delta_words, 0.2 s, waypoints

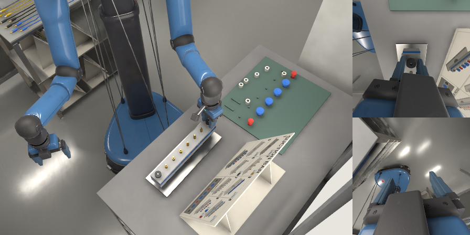R -500 1063 516, 0 100 0, -96 0 -27, 94. L 89 1098 684, 0 100 0, 61 0 -80, 33. Base. Camera 1207, -3 84 54, 100 4 0

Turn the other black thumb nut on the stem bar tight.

R right 0 L away 1 ccw 48 B500500500
